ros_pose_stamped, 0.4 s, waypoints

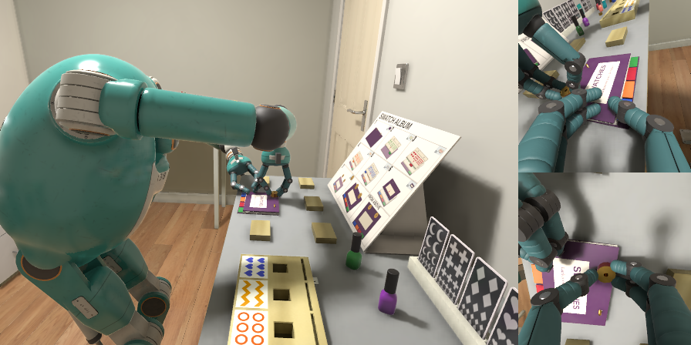R 472 66 32, 0 -1 -100, 100 0 0, 15, tips 0 -17 145, 12 15 146, -12 16 146. L 398 99 28, 27 -86 -43, -93 -11 -36, 7, tips 0 13 145, 12 -11 146, -12 -12 147. Base. Camera 294 -836 388, 13 94 -31, 99 -13 3
right_pose: {position: {x: 0.4716, y: 0.0657, z: 0.0320}, orientation: {x: 0.708, y: 0.706, z: -0.006, w: 0.005}}
right_gripper: {position: 0.0151}
right_thumb: {thumb_x: 0.0000, thumb_y: -0.0166, thumb_z: 0.1447}
right_index: {index_x: 0.0115, index_y: 0.0155, index_z: 0.1460}
right_middle: {middle_x: -0.0115, middle_y: 0.0156, middle_z: 0.1460}
left_pose: {position: {x: 0.3981, y: 0.0993, z: 0.0279}, orientation: {x: 0.563, y: -0.630, z: 0.487, w: 0.222}}
left_gripper: {position: 0.0074}
left_thumb: {thumb_x: 0.0000, thumb_y: 0.0128, thumb_z: 0.1452}
left_index: {index_x: 0.0115, index_y: -0.0115, index_z: 0.1463}
left_middle: {middle_x: -0.0115, middle_y: -0.0119, middle_z: 0.1466}
base: {forward: 0.0000, left: 0.0000, turn_left: 0.000}

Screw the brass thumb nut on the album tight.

right_pose: {position: {x: 0.4733, y: 0.0679, z: 0.0317}, orientation: {x: 0.945, y: 0.328, z: -0.004, w: 0.008}}
right_gripper: {position: 0.0002}
right_thumb: {thumb_x: 0.0000, thumb_y: -0.0082, thumb_z: 0.1417}
right_index: {index_x: 0.0115, index_y: 0.0099, index_z: 0.1440}
right_middle: {middle_x: -0.0115, middle_y: 0.0090, middle_z: 0.1439}
left_pose: {position: {x: 0.3975, y: 0.1005, z: 0.0185}, orientation: {x: 0.567, y: -0.633, z: 0.479, w: 0.222}}
left_gripper: {position: 0.0113}
left_thumb: {thumb_x: 0.0000, thumb_y: 0.0194, thumb_z: 0.1478}
left_index: {index_x: 0.0115, index_y: -0.0117, index_z: 0.1464}
left_middle: {middle_x: -0.0115, middle_y: -0.0073, middle_z: 0.1446}
base: {forward: 0.0001, left: 0.0003, turn_left: 0.000}
